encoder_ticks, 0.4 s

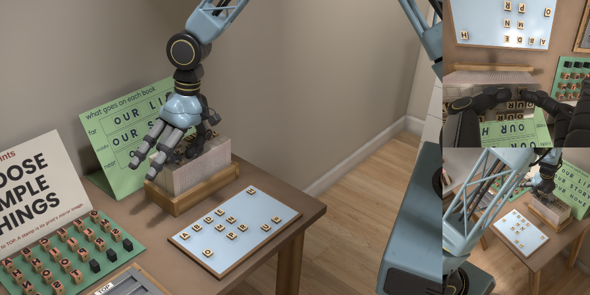R joints 30 41 31 110 -20 34 -63, 691 -33 915, 4 14 -99, 28 95 15, 15, tips 0 -20 158, 30 124 158, 0 18 158, -30 125 157. Torso joints 533. Camera 131 787 1608, 40 -73 -56, -88 -47 -2
2392,2511,2396,3297,1819,2431,1331,15,0,-20,158,30,124,158,0,18,158,-30,125,157,533

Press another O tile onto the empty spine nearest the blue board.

2406,2481,2408,3319,1830,2440,1327,17,0,-21,158,30,124,157,0,20,162,-30,125,157,533
